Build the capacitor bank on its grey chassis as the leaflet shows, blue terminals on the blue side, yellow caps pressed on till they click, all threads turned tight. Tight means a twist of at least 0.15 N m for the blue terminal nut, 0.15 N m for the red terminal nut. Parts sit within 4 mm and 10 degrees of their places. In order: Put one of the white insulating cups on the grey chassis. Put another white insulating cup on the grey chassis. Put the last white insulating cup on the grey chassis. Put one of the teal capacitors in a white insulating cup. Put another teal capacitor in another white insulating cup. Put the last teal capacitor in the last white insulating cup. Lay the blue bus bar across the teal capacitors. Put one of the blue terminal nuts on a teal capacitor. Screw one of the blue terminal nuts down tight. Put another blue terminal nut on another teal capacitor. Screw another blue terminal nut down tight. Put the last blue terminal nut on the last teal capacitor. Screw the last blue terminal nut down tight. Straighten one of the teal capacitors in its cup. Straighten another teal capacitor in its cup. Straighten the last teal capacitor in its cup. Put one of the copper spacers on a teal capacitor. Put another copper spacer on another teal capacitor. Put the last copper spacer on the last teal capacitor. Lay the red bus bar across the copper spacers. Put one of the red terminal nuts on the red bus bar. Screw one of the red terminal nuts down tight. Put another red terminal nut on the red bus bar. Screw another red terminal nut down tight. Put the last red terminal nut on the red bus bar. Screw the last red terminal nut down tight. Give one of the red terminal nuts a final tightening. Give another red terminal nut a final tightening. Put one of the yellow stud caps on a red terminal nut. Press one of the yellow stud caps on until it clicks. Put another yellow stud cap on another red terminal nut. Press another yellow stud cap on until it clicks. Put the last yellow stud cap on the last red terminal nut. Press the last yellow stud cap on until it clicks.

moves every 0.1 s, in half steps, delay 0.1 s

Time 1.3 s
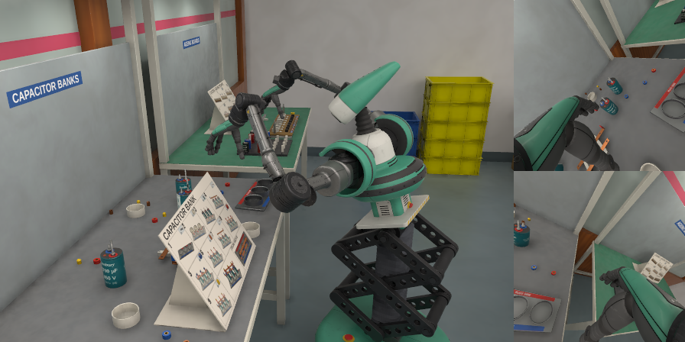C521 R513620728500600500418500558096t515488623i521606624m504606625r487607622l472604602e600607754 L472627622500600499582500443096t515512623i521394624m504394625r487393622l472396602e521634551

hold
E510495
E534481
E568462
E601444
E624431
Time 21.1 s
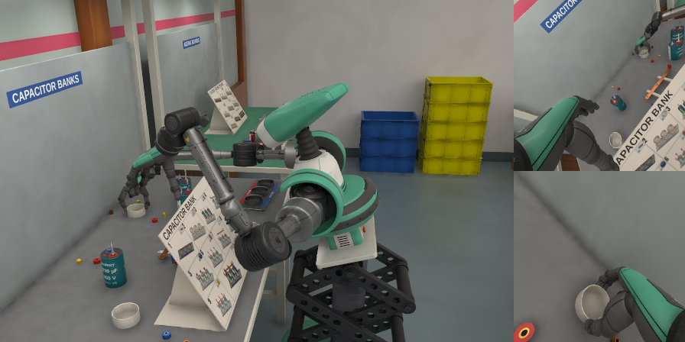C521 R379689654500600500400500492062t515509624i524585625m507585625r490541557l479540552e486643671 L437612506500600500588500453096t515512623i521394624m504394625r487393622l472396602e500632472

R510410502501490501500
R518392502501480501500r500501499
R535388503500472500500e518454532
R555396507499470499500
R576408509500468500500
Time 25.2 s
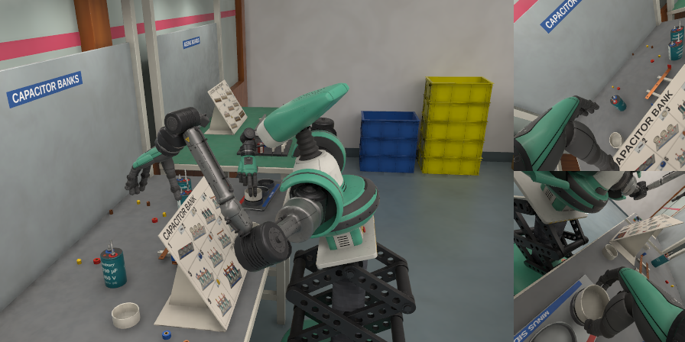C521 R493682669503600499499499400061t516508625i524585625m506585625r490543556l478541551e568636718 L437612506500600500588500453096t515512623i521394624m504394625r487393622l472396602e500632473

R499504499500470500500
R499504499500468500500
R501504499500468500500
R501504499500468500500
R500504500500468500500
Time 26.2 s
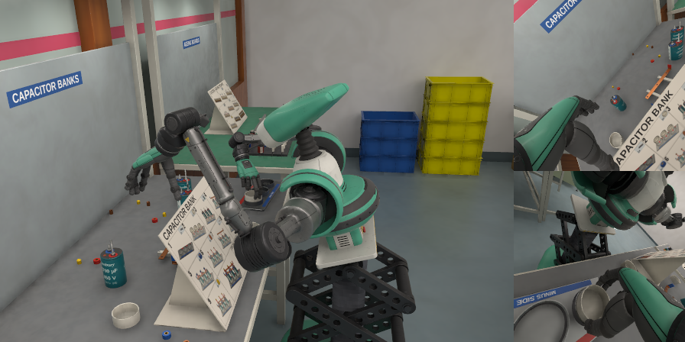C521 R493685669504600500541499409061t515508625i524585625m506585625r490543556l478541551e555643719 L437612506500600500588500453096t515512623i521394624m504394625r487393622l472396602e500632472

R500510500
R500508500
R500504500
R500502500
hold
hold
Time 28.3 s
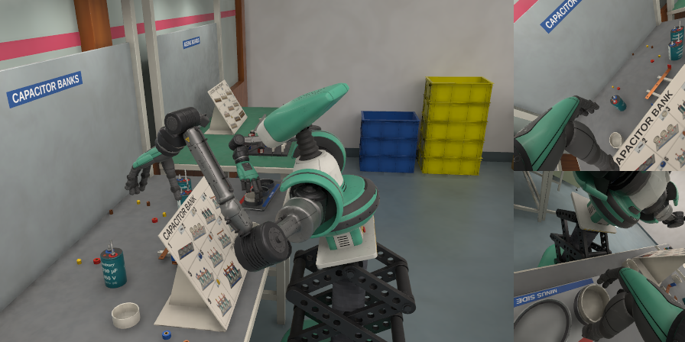C521 R493687669504600500541499409079t515499625i524593625m506593625r490540566l478540558e555643719 L437612506500600500588500453096t515512623i521394624m504394625r487393622l472396602e500632473

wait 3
Rl501499501 Li501500500r500508501l500501501
Li502500500m501500500r500538496l502520507
Li502500500m502500500r502562471l505552498
Lr502551450l507561471
Lr503523453l505538452
Lr501504475l502511465
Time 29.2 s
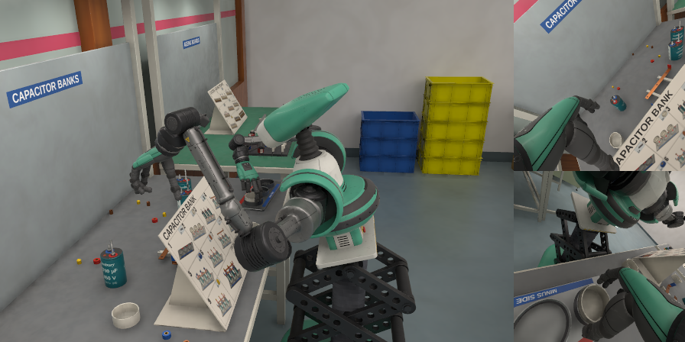C521 R493687669504600500541499409079t515499625i524593625m506593625r490540566l479539560e555643719 L437612506500600500588500453096t515512623i523394624m506394625r489456592l477450598e500632473

Ll500499484
Lr500500498
R500486500 L491496508500504500500t500495501i500508501m500505500r500500499l500500497
R500462500499502501500 L475492523500512500500
R490442509500510503500 L453490543500522500500t500496501i501506500m500505500
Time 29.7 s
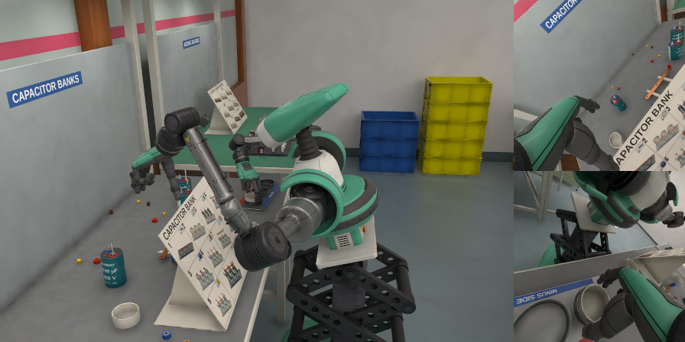C521 R493686669504600500541499409079t515499625i524593625m506593625r490540566l479539560e554643719 L436612507500600500588500452096t515511623i523397625m506395625r490460567l479461560e499632473

R472438523501522501500e496486501 L435490562500532500500t500495500m500505500
R455440536500534500500 L426490570500536500500t500493501i500502500m500502500r500500499
R448446544500538500500 L419492566499536501500t500484502i499507502m500507501r500500497l501499498
R450452549500540500500 L423502540500532503500t499500500i500499500m500502500r500499500l501500500
R454454550501540501500 L433514504501528501500t500504499r500500501
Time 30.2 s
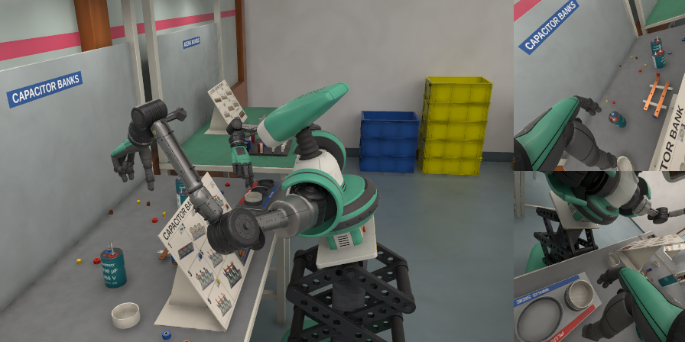C521 R484671676502600500518499402079t515499625i524594625m506593625r490540566l479539560e552640719 L418609522500600500570499429076t515496626i523407626m506404626r490460565l479461558e479627489

R457458550501542501500 L452534465501528501500
R462460551501540501500 L469556436500532503500i500499500
R467462552501540501500 L484574426500536503500
R468462554501540501500 L492586426500540500500
R471464557501542501500 L499592436500538500500e517530477
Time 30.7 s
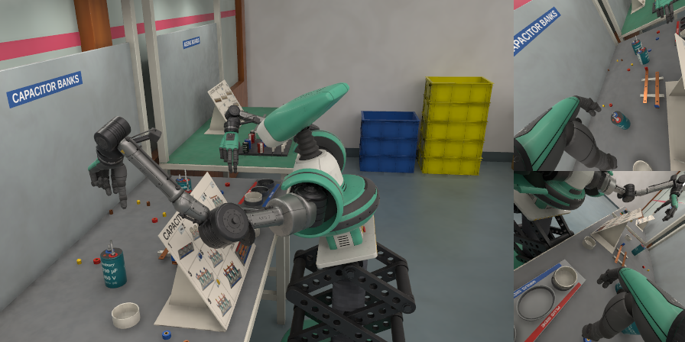C521 R473660690502600500482500402079t515499625i524594625m506593625r490540566l479539560e551640719 L408622510500600500547500412085t515503624i524403625m506403625r490460566l479461560e478630490

R475466558501540501500 L501598445499536501500
R479464560501540501500 L503602453499526501500
R482464560501540501500 L503606462500514500500
R484466563501540501500 L503608470
R489466565501540501500 L502610476
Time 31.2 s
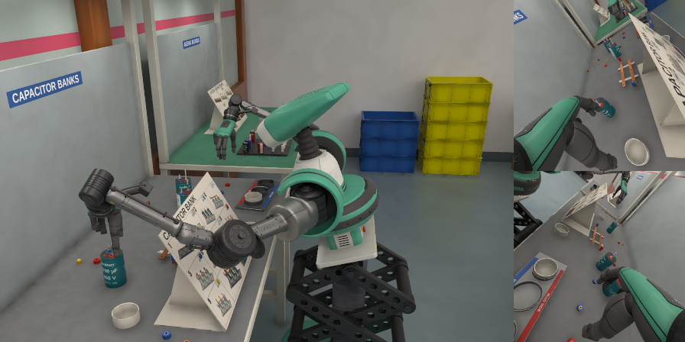C521 R467652705501600500448500414079t515499625i524594625m506593625r490540566l479539560e550638719 L409649498500600500526500403085t515503624i524403625m506403625r490460566l479461560e484641482

R493466569501540501500 L504606483
R497466573501542501500 L503600489e534524475
R501468578501540501500 L500588494e526516481
R505472582501540501500 L500576497
R505482577500534500500 L500554500
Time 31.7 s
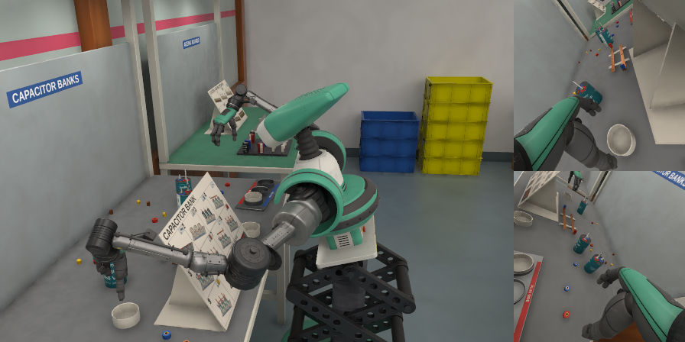C521 R465644721500600500424500436079t515499625i524594625m506593625r490540566l479539560e550637719 L410672494500600500526500403085t515503624i524403625m506403625r490460566l479461560e491646478

R501494564500526500500 L500524500
R498502542501516501500
R499502520501508501500 L501498499
hold
hold
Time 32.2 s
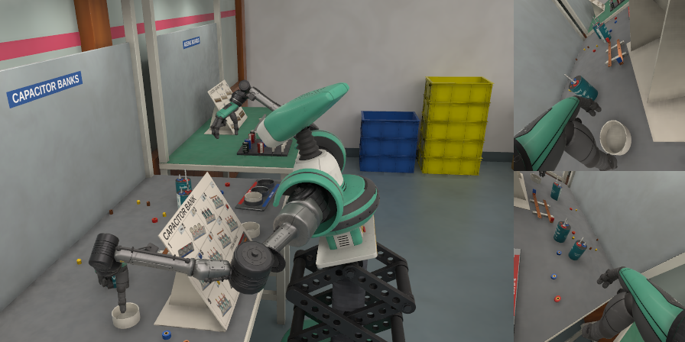C521 R465642735500600500412499452079t515499625i524594625m506593625r490540566l479539560e549636719 L410679494500600500526500403085t515503624i524403625m506403625r490460566l479461560e493648477

hold
L500512497500506500500
L500526494500510500500
L500538494500512500500
L499538496500512500500
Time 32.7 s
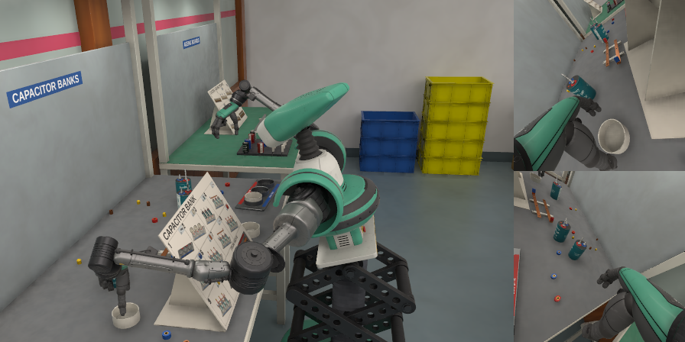C521 R465642735500600500412500452079t515499625i524594625m506593625r490540566l479539560e549636719 L410682494500600500522500403085t515503624i524403625m506403625r490460566l479461560e492649477

L500534497
L501528499
L503518500
L500506500
hold
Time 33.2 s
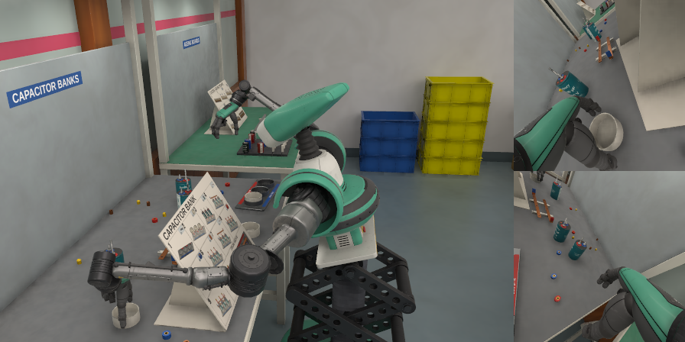C521 R465642735500600500412500452079t515499625i524594625m506593625r490540566l479539560e549636719 L410690493500600500517500401085t515503624i524403625m506403625r490460566l479461560e492651478

Lt500497500i500503500m500503500
Lt500491500i500508500m500508500
Lt500488500i500512500m500512500
Lt500488500i500511500m501512500
Lt500494500i500506500m501507500
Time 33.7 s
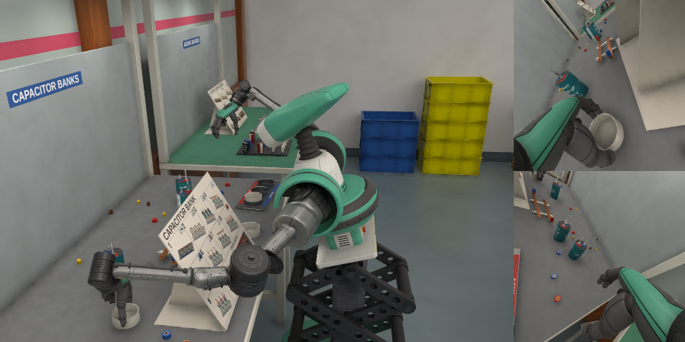C521 R465642735500600500412500452079t515499625i524594625m506593625r490540566l479539560e549636719 L410690493500600500517500401064t515493624i524414625m506414625r490460566l479461560e492651478

Lt500492500i500501500m500502499r500500499l500500499
Lt501482499i499505500m500505499r500500497l500500497
Lt501475498i499509500m499509499
Lt501478498i499510500m500510499r500500497l501500497
Lt501477497i499514499m500514498r500500497
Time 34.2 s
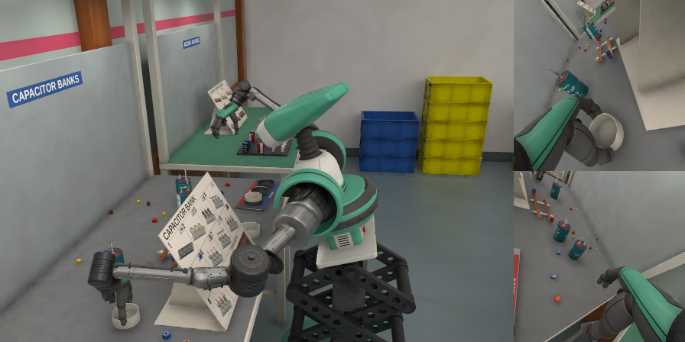C521 R465642735500600500412500452079t515499625i524594625m506593625r490540566l479539560e549636719 L410690493500600500517500401062t515490625i524413626m506414625r490460563l479461557e492651478

Lr500500497l501499498
Lr500500497l500500498
hold
Lt502476497i499512500m500512498r500499497l500500498
hold
L500494500
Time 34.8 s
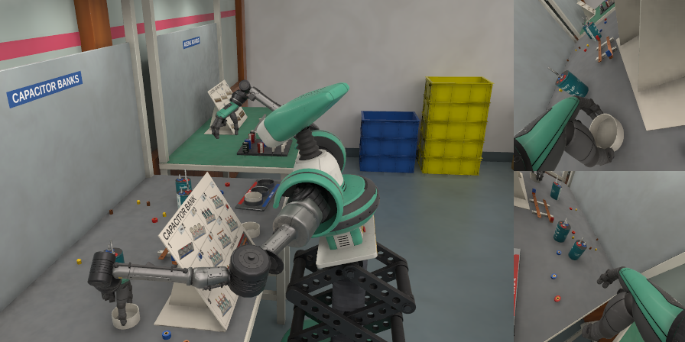C521 R465642735500600500412500452079t515499625i524594625m506593625r490540566l479539560e549636719 L410690493500600500517500401062t515491624i524414626m506415625r491460558l479461553e492651478

L500472500i498512499r499499499l500499499
L501442501
L503412503
L505394506r500499499l500499499
L508386512
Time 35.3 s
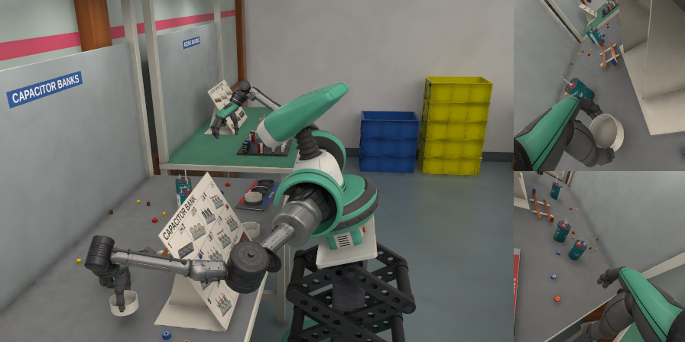C521 R465642735500600500412500452079t515499625i524594625m506593625r490540566l479539560e549636719 L410677493500600500517500401062t516491625i524414625m506415625r490459557l479459552e490649478

L513384520
L522390536e493468504
L532400552
L542420570499498499500
L549442583
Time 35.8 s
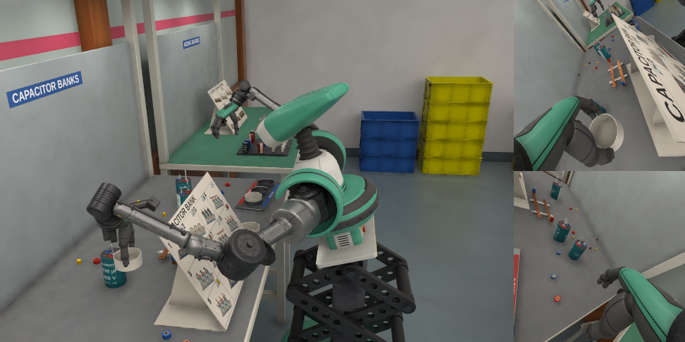C521 R465642735500600500412500452079t515499625i524594625m506593625r490540566l479539560e549636719 L416648505500600500518500402062t516491625i524414625m506415625r490458556l478459551e488641480

L555466593
R500500500 L558482599
L559498603
L559510603
L558520602501498499500e516502488
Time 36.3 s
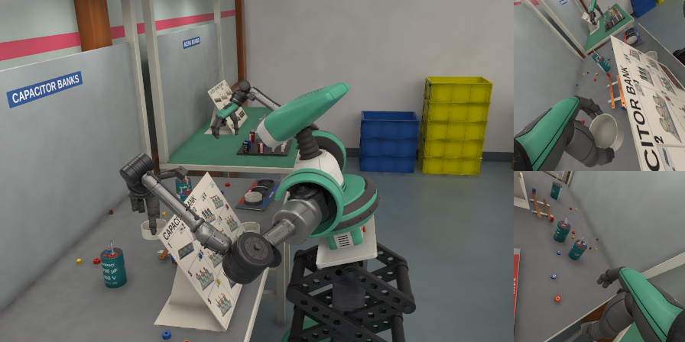C521 R465642735500600500412500452079t515499625i524594625m506593625r490540566l479539560e549636719 L430644530500600499518499402062t516491625i524414625m506415625r490458556l478459551e492642477

Re503498500 L554526594
L543530574
L532528552
L516520526
hold
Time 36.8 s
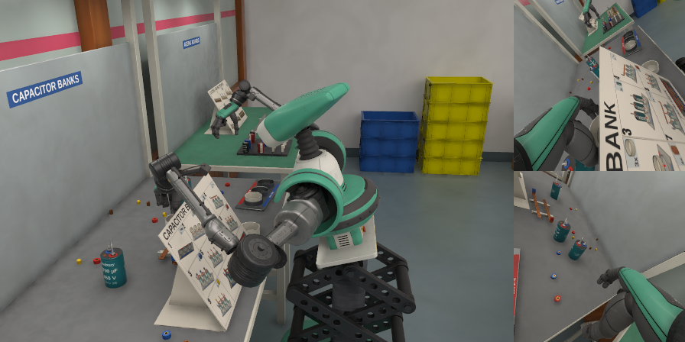C521 R465642735500600500412500452079t515499625i524594625m506593625r490540566l479539560e549636719 L439649547500600499519499402062t516491625i524414625m506415625r490458556l478459551e494643475

hold
L500498500
hold
hold
R501494499 L500494500t500476497i499512499r500499499
R503482500e499488499 L501482499e498496504
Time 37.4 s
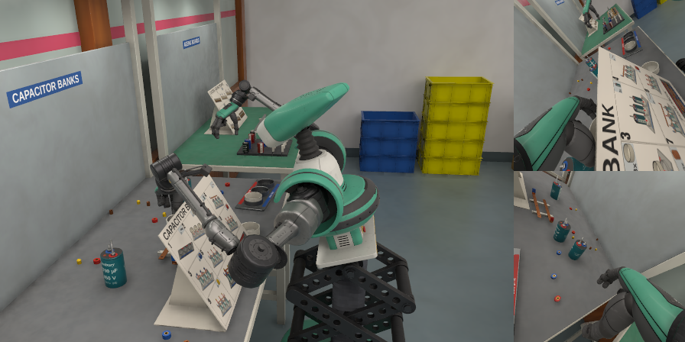C521 R465642735500600500412500452079t515499625i524594625m506593625r490540566l479539560e549636719 L439650547500600500519500402062t515491625i524414625m506415625r490458556l478459551e494643475

R504466499501500501500e499476496 L504468499501500501500e500486508
R504452499e500460494 L504454499e502470509
R504446499e492458494 L504446499e498466513
R503444500e486460494 L501444499e494468517
R499452501500500500500e490462492 L497450500e498466513
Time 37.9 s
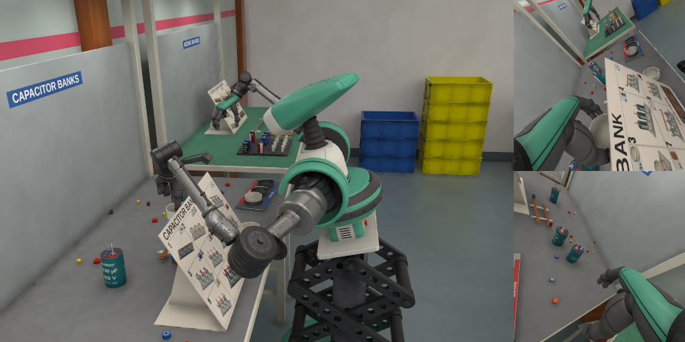C521 R466630735499600500412499452079t515499625i524594625m506593625r490540566l479539560e548627718 L440638547499600501519501402062t515491624i524414625m506415625r490457556l478459551e493637478

R499460501e496462493 L499460501e504466510
R500458500e495460491 L500458500e505464509
R501454499e495456491 L501454499e505460509
R500456500e495456491 L501456499e505460509
R499460501e495458491 L500460500e505462509
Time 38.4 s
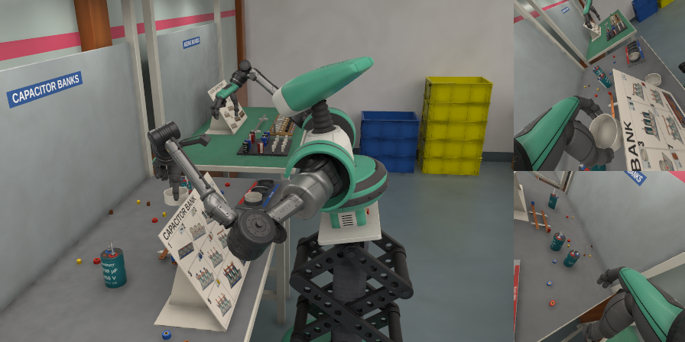C521 R466620735499600500412499452079t515499625i524594625m506593625r490540566l479539560e546619716 L439627547500600500519500402062t515491624i524414625m506415625r490457556l478459551e494629480

R499460501e495458491 L499460501e505462509
R500460500e495458491 L499460501e504462510
R499458499e493458490 L499458501t502476497e502462511
R499458499e491458490 L499458499e502464511
R497464500e489460488 L499462499e502466511
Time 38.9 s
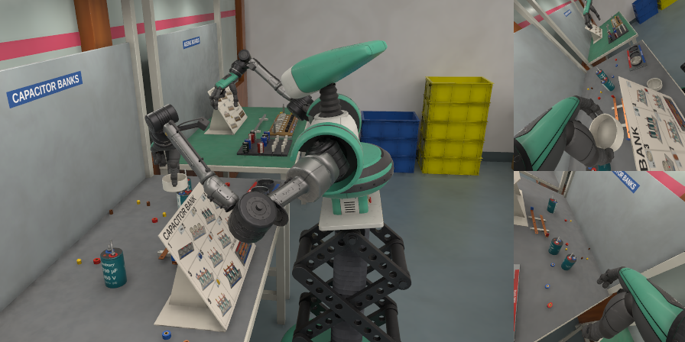C521 R465609735499600500412499452079t515499625i524594625m506593625r490540566l479539560e545608714 L439617547500600500519500402062t515491624i524414625m506415625r490457556l478459551e495619483

R499472501499500499500e493464490 L497472500e507468510
R499486501e492480491 L499484501e502484509
Re493496495 L499496501e498498507
R497504500501500499500
hold
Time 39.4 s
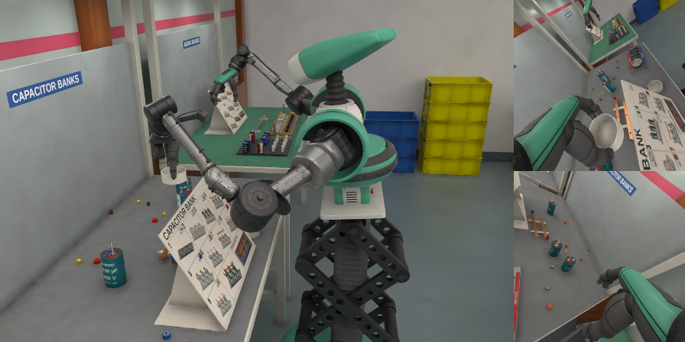C521 R465605735500600500412499452079t515499625i524594625m506593625r490540566l479539560e543601711 L439613547500600500519500402062t515491624i524414625m506415625r490457556l478459551e496613485

R500496500 L501496499500500500500
hold
B500498500
L500498500 B500490501
B500478502
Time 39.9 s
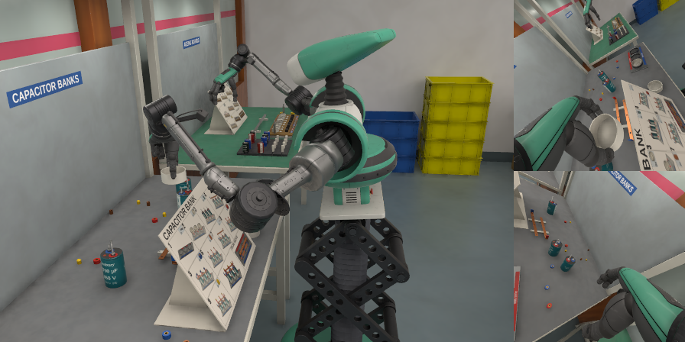C521 R465605735500600500412500452079t515499625i524594625m506593625r490540566l479539560e543602711 L439613547500600500519500402062t515491624i524414625m506415625r490457556l478459551e495614486

B499465503
L504494513 B499455503
B499448504
B500445504
B500445505
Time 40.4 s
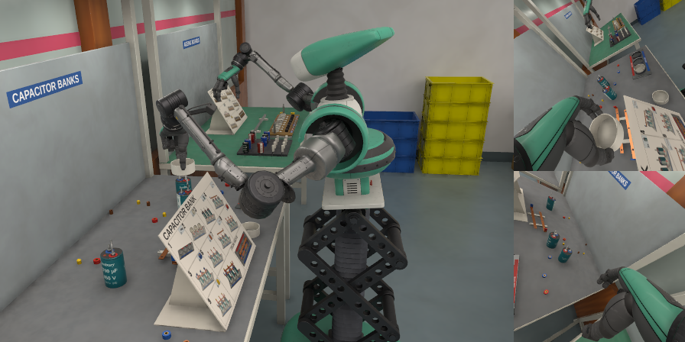C521 R468605755500600500413500451079t515499625i524594625m506593625r490540566l479539560e545602729 L444612566500600500520500402062t515491624i524414625m506415625r490457556l478459551e500614502

B500448504
B499454504
B499463503
B500474502
B500487501
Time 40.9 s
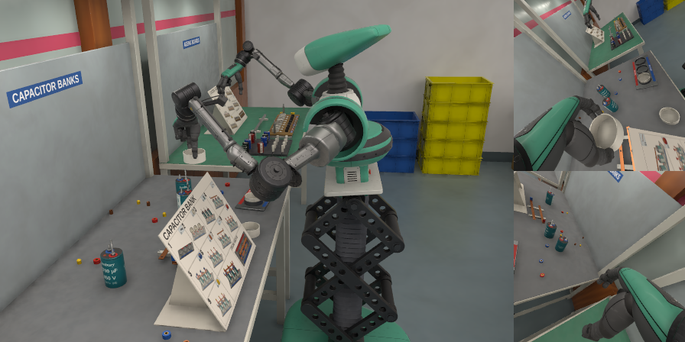C521 R470606777500600500413500450079t515499625i524594625m506593625r490540566l479539560e548602753 L449612588500600500522500402062t515491624i524414625m506415625r490457556l478459551e506614526

hold
L496502490502500499500
hold
hold
hold
